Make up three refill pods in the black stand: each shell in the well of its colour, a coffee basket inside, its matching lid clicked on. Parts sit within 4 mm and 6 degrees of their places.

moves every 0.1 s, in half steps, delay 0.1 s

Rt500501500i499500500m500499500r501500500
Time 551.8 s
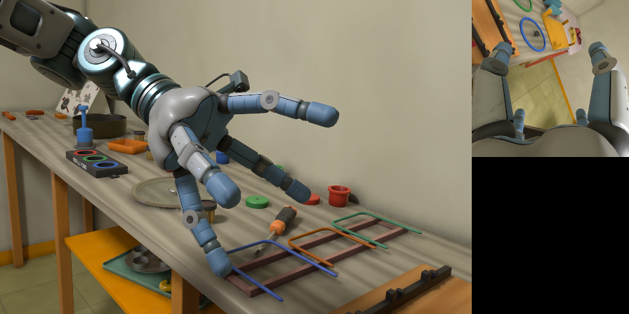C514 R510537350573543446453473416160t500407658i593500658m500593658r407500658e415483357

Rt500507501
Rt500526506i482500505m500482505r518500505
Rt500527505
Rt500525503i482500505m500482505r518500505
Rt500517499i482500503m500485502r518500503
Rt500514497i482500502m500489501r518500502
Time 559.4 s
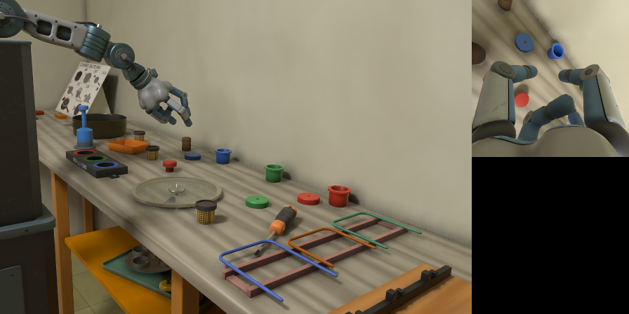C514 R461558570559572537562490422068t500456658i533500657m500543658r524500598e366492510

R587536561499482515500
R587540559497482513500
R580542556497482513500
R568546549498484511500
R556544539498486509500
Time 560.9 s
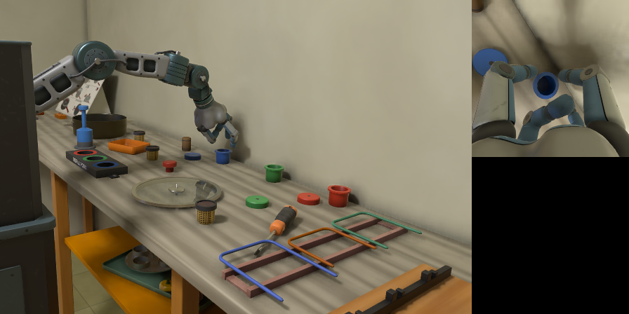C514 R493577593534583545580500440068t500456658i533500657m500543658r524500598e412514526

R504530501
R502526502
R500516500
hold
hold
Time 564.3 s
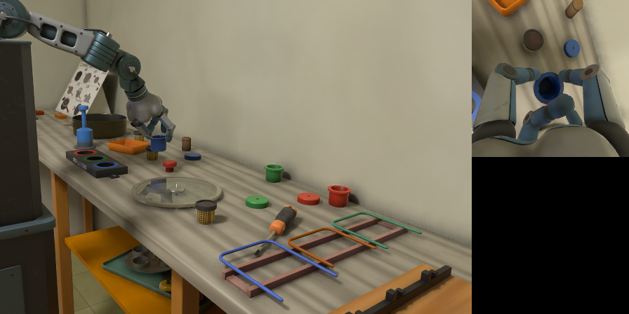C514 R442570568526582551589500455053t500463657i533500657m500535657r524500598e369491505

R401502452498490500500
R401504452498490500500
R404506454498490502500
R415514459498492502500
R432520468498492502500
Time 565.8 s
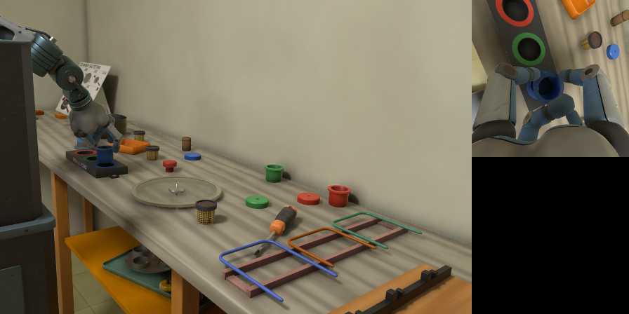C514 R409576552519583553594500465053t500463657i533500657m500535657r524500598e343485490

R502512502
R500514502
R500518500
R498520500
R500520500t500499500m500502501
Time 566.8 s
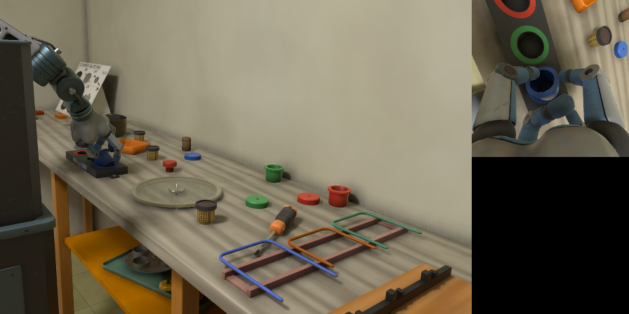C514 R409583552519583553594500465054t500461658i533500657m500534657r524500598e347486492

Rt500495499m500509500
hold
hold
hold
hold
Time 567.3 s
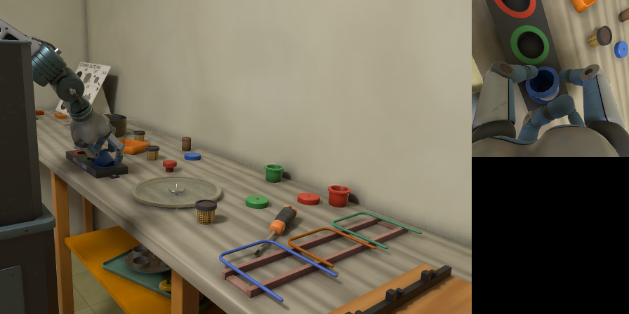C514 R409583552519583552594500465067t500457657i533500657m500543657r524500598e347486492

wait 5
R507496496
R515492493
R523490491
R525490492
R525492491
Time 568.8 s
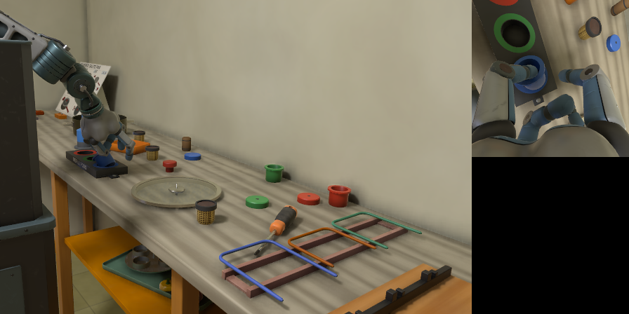C514 R417580549519583552594500465068t500457657i533500657m500543657r524500598e351486493

R511500495
R509502496
R505502497
hold
hold
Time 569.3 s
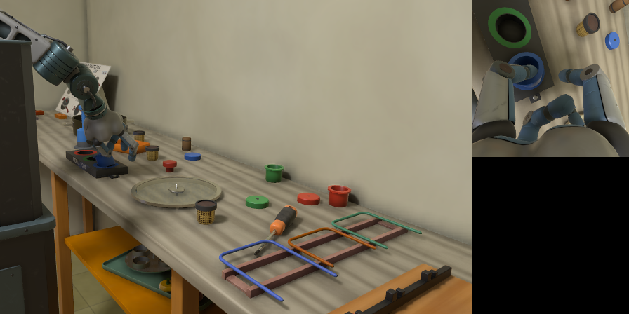C514 R420580548519583553594500465068t500457657i533500657m500543657r524500598e353486494

R495486503498500492500
R487474507495500485500
R472472510489500478500
R462478514486500472500
R453492519485500470500
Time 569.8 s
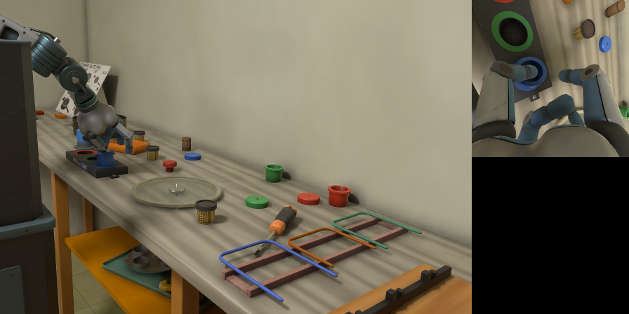C514 R416576550529583548593487466068t500457657i533500657m500543657r524500598e345484492

R451504519488502472500
R458514515489502476500
R468520511489500480500
R483522506493500485500
R496520501495500489500
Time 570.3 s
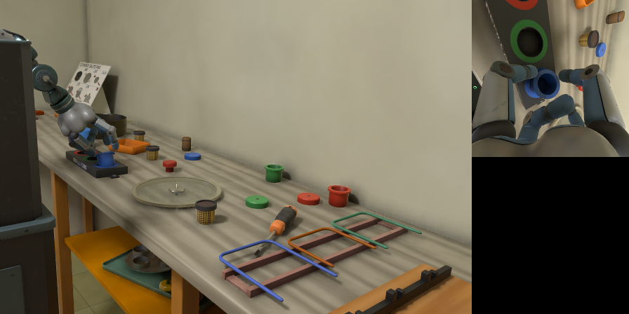C514 R406578553547579540588464468068t500457657i533500657m500543657r524500598e333484488

R502512500
hold
hold
hold
R503500505488506509500
R506500511477512515500
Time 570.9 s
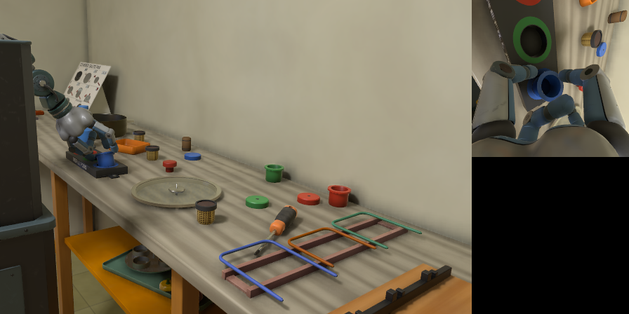C514 R406580553550578539586460469068t500457657i533500657m500543657r524500598e334484489

R505500511482510512500
hold
hold
hold
hold
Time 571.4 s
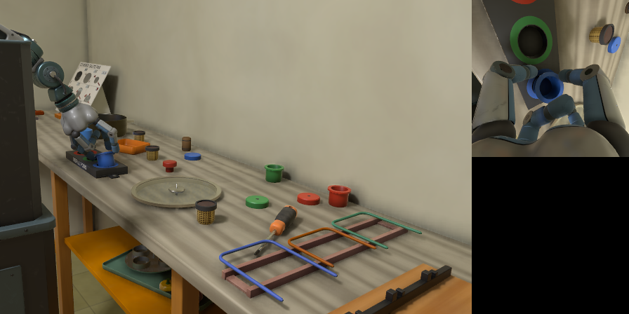C514 R407580554546585527587463468068t500457657i533500657m500543657r524500598e336485494

hold
Rt500507500m500491500
hold
Rt500505500
hold
Rt500501500m500497500
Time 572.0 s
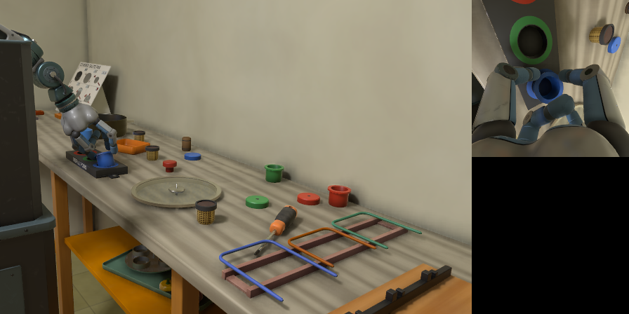C514 R407580554546585527587463468055t500463657i533500657m500536657r524500598e336485494

Rt500502500m500496500
Rm500494499
Rt500503500m500494499
Rm500493498
Rt500504499
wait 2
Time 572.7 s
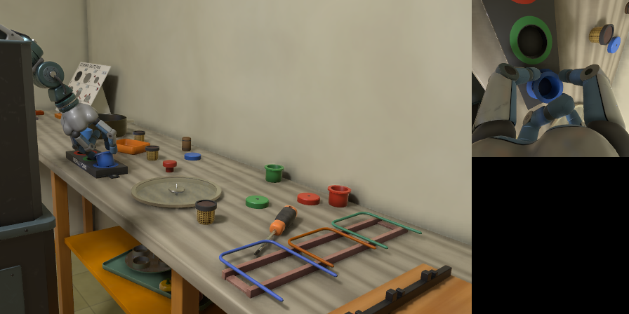C514 R407580554546585527587463468053t500463658i533500657m500535658r524500598e336485494

hold
hold
R502502500
hold
R502502500
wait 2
R497496505
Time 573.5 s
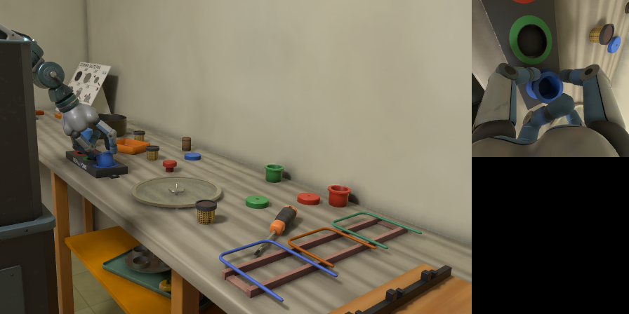C514 R407581554546585527587463468053t500463658i533500657m500535658r524500598e336485494

R495492507505500503500
R499492504512500508500
R505496497517500513500
R507498492520498516500
R506502490522498518500
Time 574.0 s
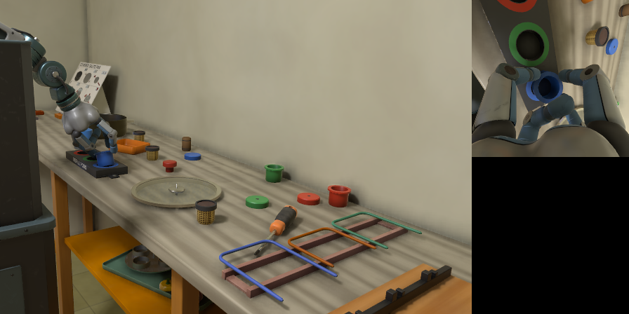C514 R407579555540585534589472465053t500463658i533500657m500535658r524500598e336484492

R508504490522500516500
R508506492519500514500
R507508492519500514500
R507510492517500513500
R507512492515500511500
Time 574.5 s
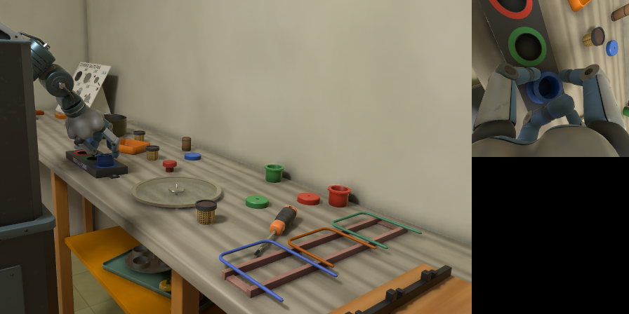C514 R408581553529582550592491461053t500463658i533500657m500535658r524500598e340484491

R505512493514500509500
R503510495510500506500
Rt500500499m500500499
hold
hold
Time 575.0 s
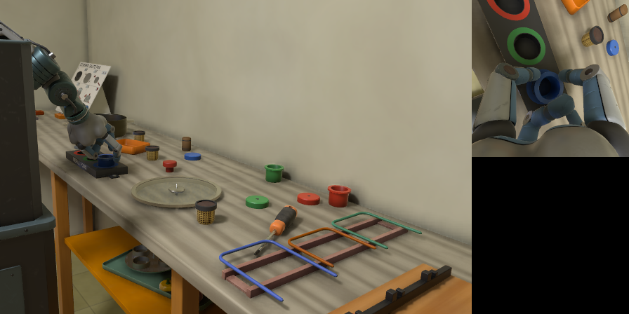C514 R409582552524579557592500461054t500463657i533500657m500536658r524500598e346485492

Rt500495500m500507499
Rt500491500m500510500
Rm500511500
Rt500498500m500504500
Rt500502500m500499500
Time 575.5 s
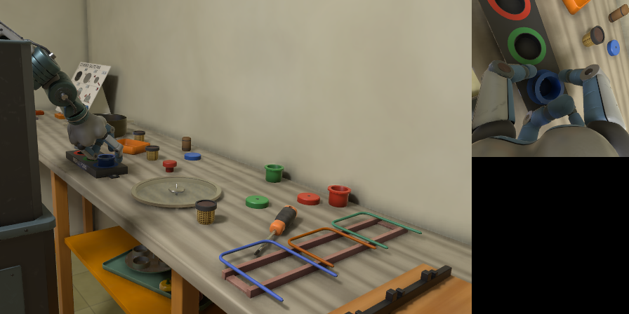C514 R409583552524579557592500461071t500455657i533500657m500544657r524500598e346485492

hold
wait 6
R498498500
hold
R500500500
hold
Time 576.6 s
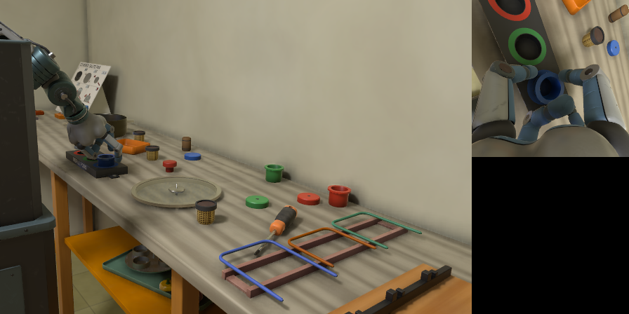C514 R409582552524579557592500461068t500457657i533500657m500544657r524500598e346485492

R502498500
R502488500
R508476500500502500500
R534468499500510500500
R563466498498516500500
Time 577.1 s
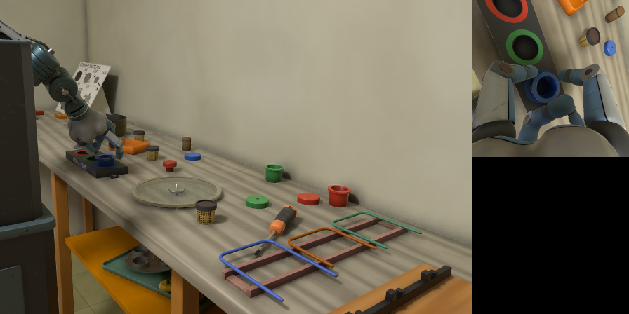C514 R410579552525579556592500460068t500457657i533500657m500544657r524500598e345484492

R588476499498520502500
R602486498500524502500
R608494499500526500500
R608498499500524498500
R608500499500524498500
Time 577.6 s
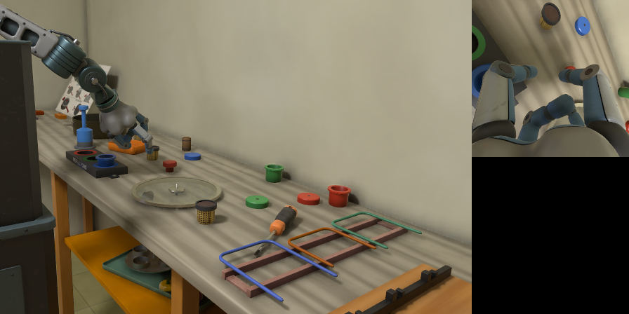C514 R436575551535580549582500442068t500457657i533500657m500544657r524500598e355486497

R608500497500526500500
R608498497500526500500
R608498499500526498500
R608500499500526498500
R608500499502526498500
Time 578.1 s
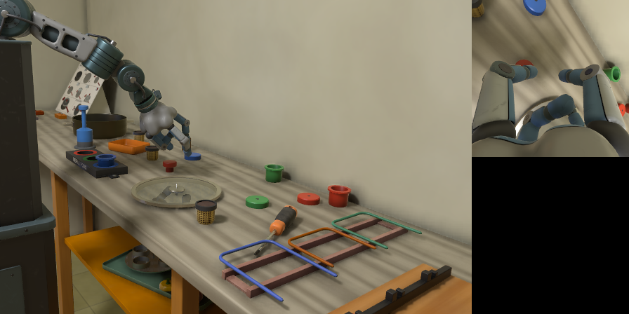C514 R465575551545580539566500425068t500457657i533500657m500544657r524500598e373490503

R608500499502524498500
R608500499500524500500e571534523
R608500499500526500500e573540525
R608500499500526498500
R608500499500524498500
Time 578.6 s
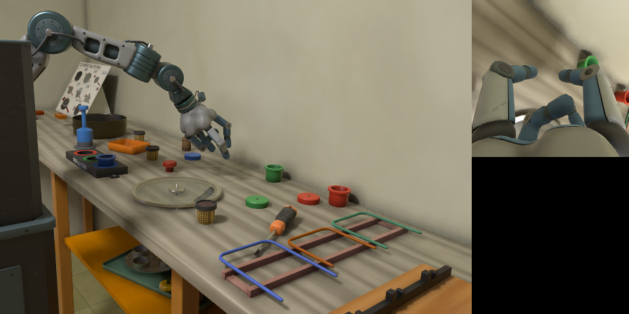C514 R494575550552581528547500412068t500457657i533500657m500544657r524500598e393498510

R608500499500524498500
R608500499500526500500
R607500501500526500500
R597504501502522498500
R578506499502518498500
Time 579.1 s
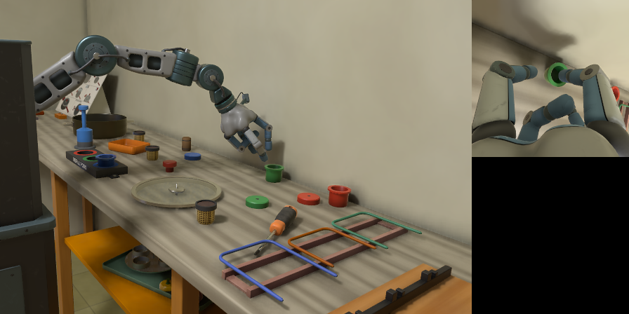C514 R523575549556581515525500403068t500457657i533500657m500544657r524500598e416510517

R547510500500510498500
R523514501500504498500
R506510501
hold
hold
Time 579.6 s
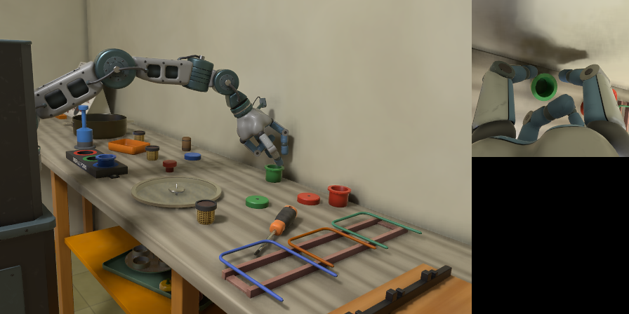C514 R532577549558581511519500402068t500457657i533500657m500544657r524500598e427518519

R500508500
R500516500
R500524500
R500528500
R498522500
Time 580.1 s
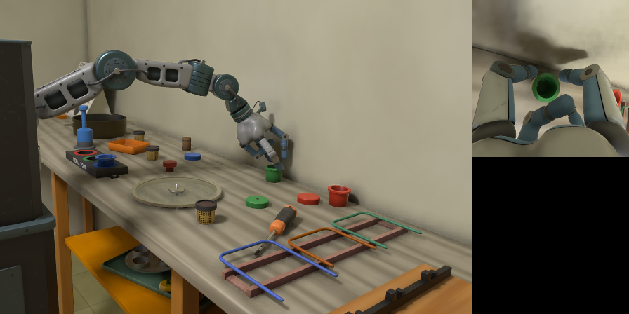C514 R532581549558581511519500402068t500457657i533500657m500544657r524500598e427519519

R500512500
R500506498
hold
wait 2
Rt500506500m500491500
hold
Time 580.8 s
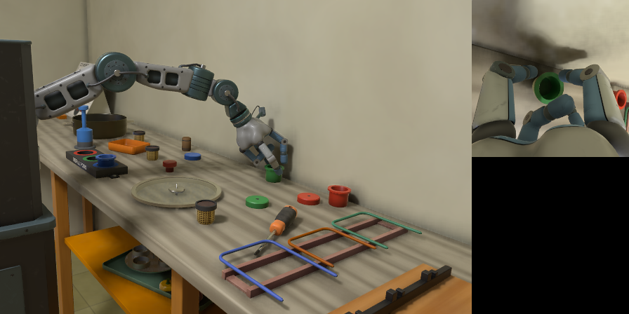C514 R532584549558581511519500402068t500457657i533500657m500544657r524500598e427520519

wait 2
Rt500502500
Rt500503501m500497500
Rt500503501m500496501
Rt500503501m500495500
Rm500494500
Rt500503499m500493498
hold
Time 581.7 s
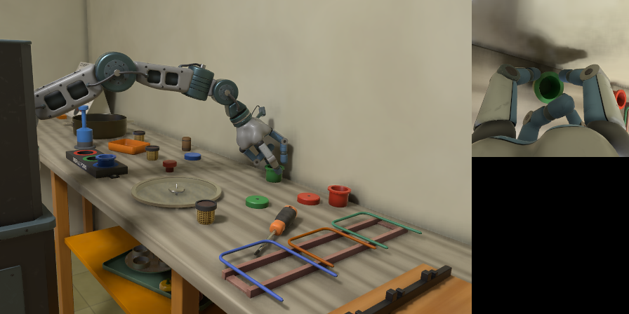C514 R532584549558580511519500402053t500463659i533500657m500535659r524500598e427520519

hold
R500488500
R498472500
R488444503500494500500
R472426504500490500500
R442428507500482500500
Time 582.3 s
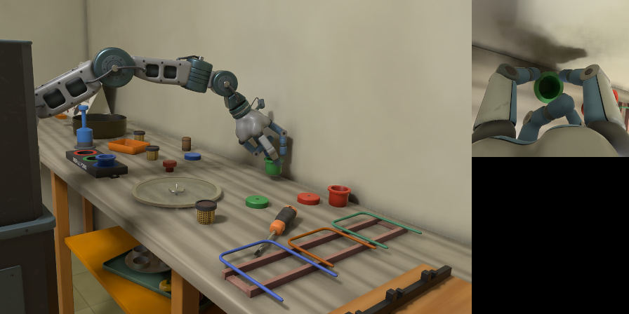C514 R531578549558581512520500402053t500463658i533500657m500534658r524500598e426517518

R417442512500476500500
R398462512500472500500
R392482513500470502500
R390494514500470502500
R390500514500470502500
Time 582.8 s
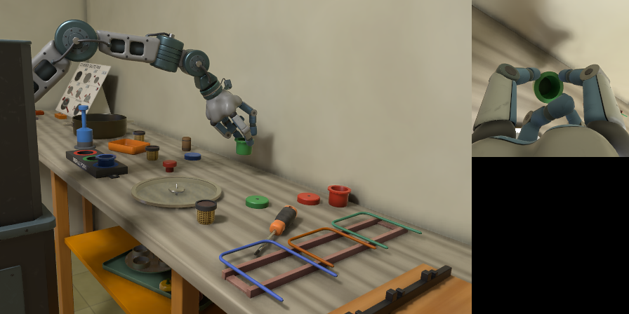C514 R507565552554580526543500410053t500463658i533500657m500534658r524500598e406502513

R390500514498470502500
R391502516498470502500
R391502516500470502500
R391500516500470500500
R390500514498470500500
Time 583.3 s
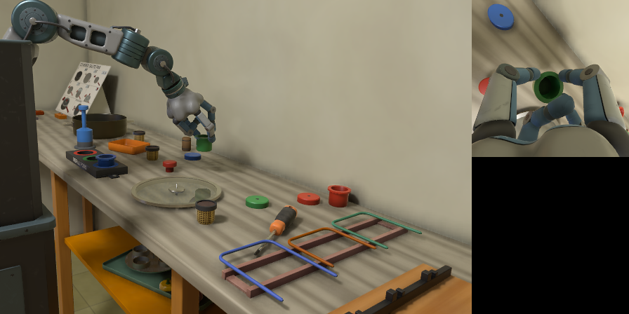C514 R477565556545580539566500425053t500463658i533500657m500534658r524500598e386493508

R391502516498468502500
R391502516500468502500
R393502515500470502500
R391500516500470502500
R391500516498470502500
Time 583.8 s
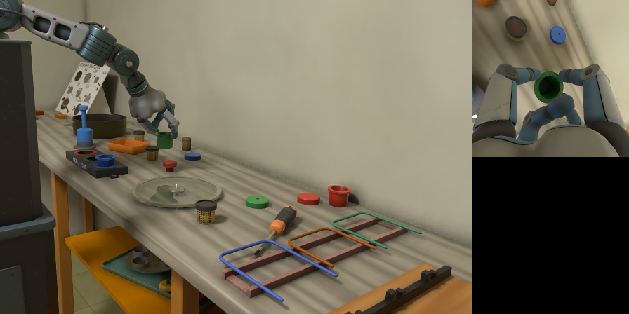C514 R448565561533580550584499446053t500463658i533500657m500534658r524500598e368487503

R393502515498470502500
R393502515500468502500
R393500515500468502500
R393502515498470500500
R391510518498470500500
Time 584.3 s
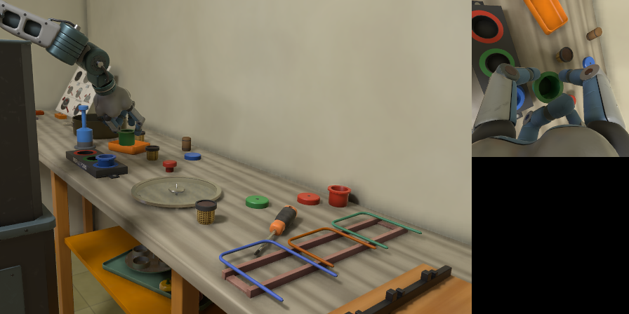C514 R419565565517580557596500472053t500463658i533500657m500534658r524500598e353484498

R397518516500470502500e465502481
R419532512500476502500
R440544507500482500500
R468542505500490500500
R488530503
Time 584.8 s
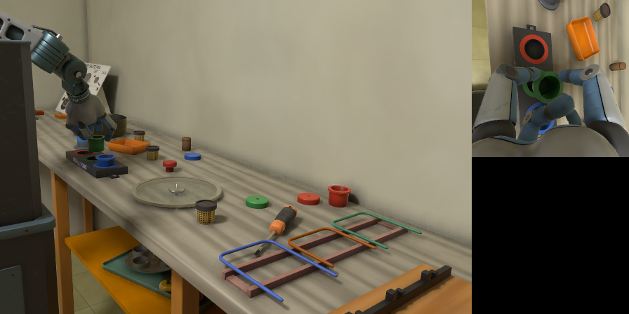C514 R397573568505580559600500493053t500463658i533500657m500534658r524500598e345484495

R498516500
hold
hold
hold
hold
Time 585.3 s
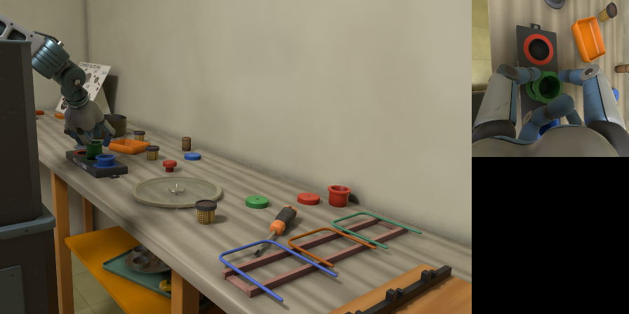C514 R396576568504580559600500493053t500463658i533500657m500534658r524500598e346485495

R502502500
R502508500500498500500
R502512500
R502512500
R500512500
R500512500
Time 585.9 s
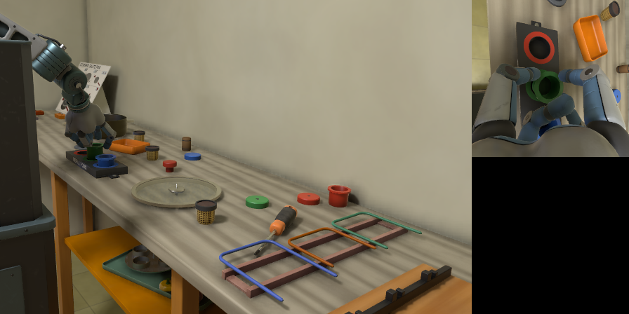C514 R396578568504580559600500494053t500463658i533500657m500534658r524500598e348485496

hold
R500502500
hold
hold
R500512500
R500522500
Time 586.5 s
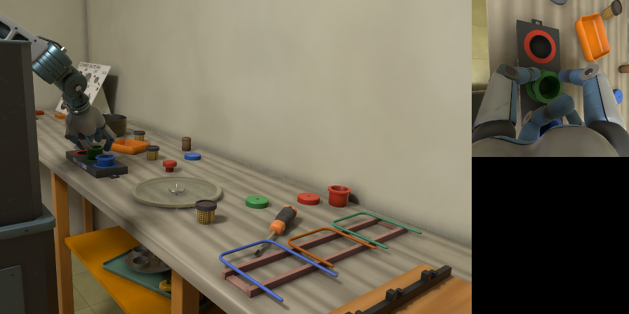C514 R396580568504580559600500494053t500463658i533500657m500534658r524500598e349485497

hold
R498504500
hold
R500502500
Rt500492500m500508500
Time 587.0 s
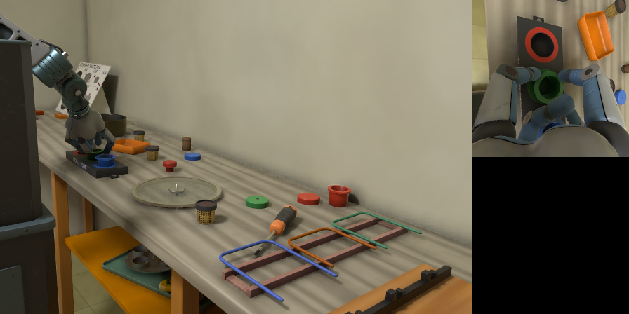C514 R396582568504580559600500494053t500463658i533500657m500534658r524500598e350486497

Rt500487500m500510500
Rt500483499m500510500
Rt500496499
Rt500505499m500501499
Rt500508500m500499499
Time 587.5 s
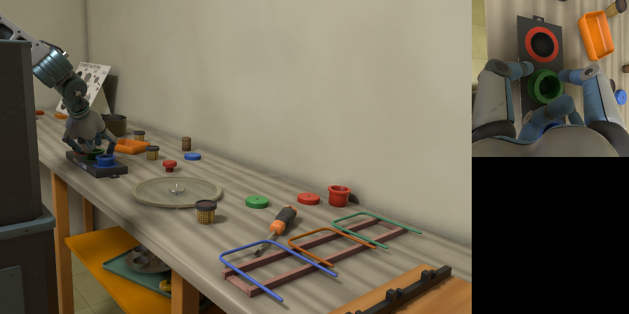C514 R396583568504580559600500494076t500450658i533500657m500545658r524500598e350486497

Rt500505500
hold
Rt500501500
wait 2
R502486500500502500500
R507474496500504500500
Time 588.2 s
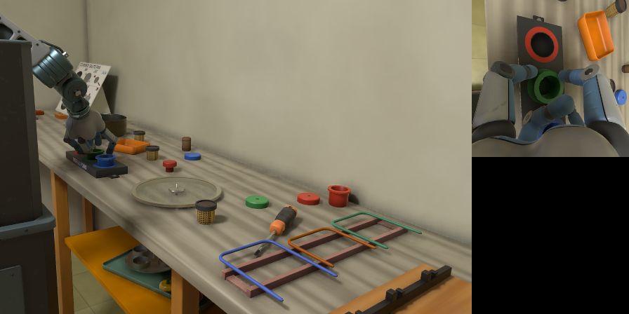C514 R396582568504580559600500494068t500457658i533500657m500543657r524500598e350486497

R532466487500508500500
R562468476500514500500
R587476469500520500500
R596488462500522502500
R602496461500524500500
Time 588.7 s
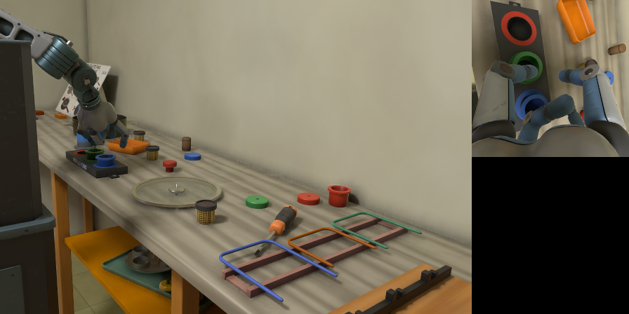C514 R408575564510580559599500484068t500457658i533500657m500543657r524500598e351485496

R604498461502524500500
R602500461502524500500
R602500459500524500500
R602500461500524498500
R602500461502524498500
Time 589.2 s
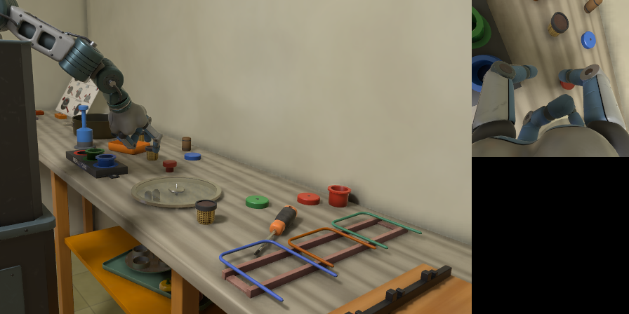C514 R436575553522580556593501463068t500457658i533500657m500543657r524500598e365487498

R602500461502524498500
R602500461500524500500
R602500461500524500500
R602500461502526498500
R600500462502524498500
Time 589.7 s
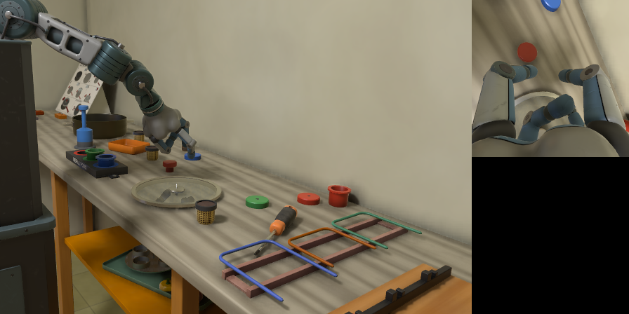C514 R466575542535580549581500442068t500457658i533500657m500543657r524500598e381491499

R600500462502524498500
R602500461500524498500e559528497
R602498461500524498500
R602498461502524498500
R604500463502524498500
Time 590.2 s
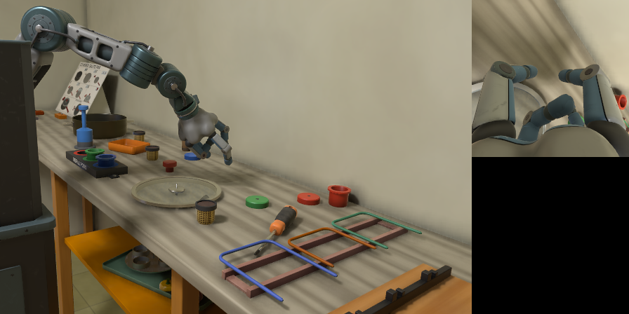C514 R494574531545579541567500425068t500457658i533500657m500543657r524500598e397497498

R602500463500524498500
R601498464500524498500
R600500462502524498500
R602500461502524498500
R602500463500524498500
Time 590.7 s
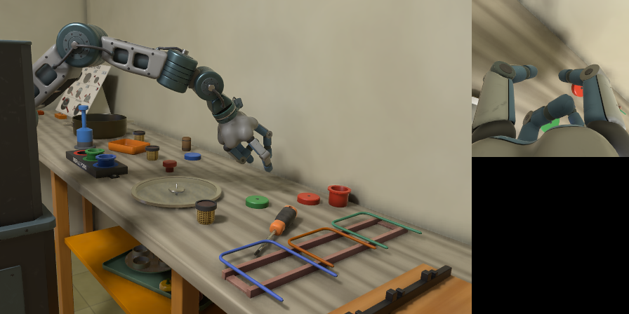C514 R522575521553579530549500413068t500457658i533500657m500543657r524500598e416505497

R603498465499524496500
R602500463499524496500
R602500461502524498500
R604500463502524498500
R602500463500524498500
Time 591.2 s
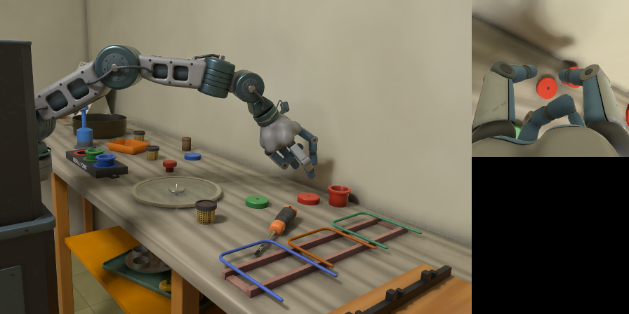C514 R549575510559579518528500404068t500457658i533500657m500543657r524500598e437515494

R592502470500522498500
R576506475499518496500
R548512483499510496500
R521516493500504498500
R506508501
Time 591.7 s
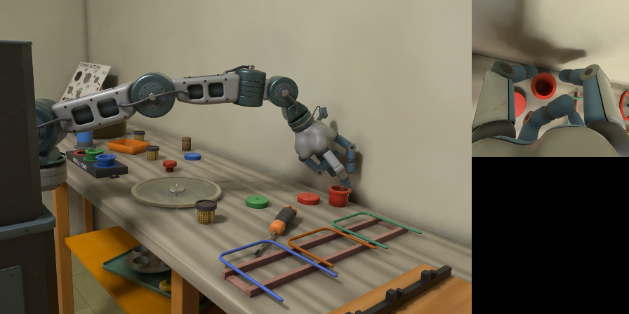C514 R568576503562578508513500401068t500457658i533500657m500543657r524500598e456529489

hold
hold
R500500500
R500502500
R500508500
R498514498
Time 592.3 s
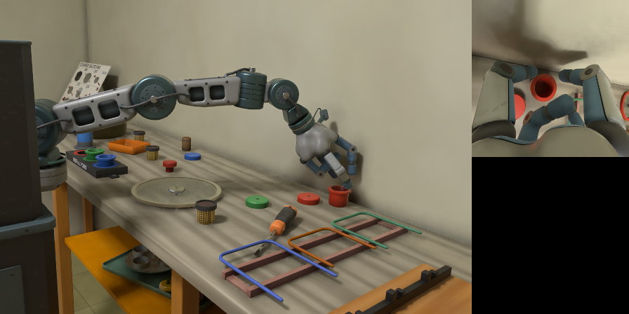C514 R569578503562578508513500401068t500457658i533500657m500543657r524500598e457531489

R498522500
R498526500
R500522500
R500514498
R500506500
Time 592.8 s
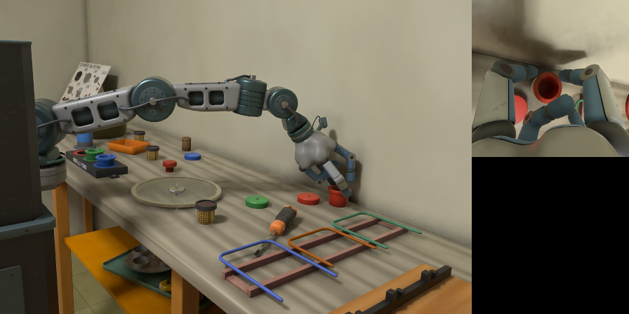C514 R569583503562578508513500401068t500457658i533500657m500543657r524500598e457532490

hold
hold
hold
Rt500507500m500491500
hold
Rt500505500m500493500
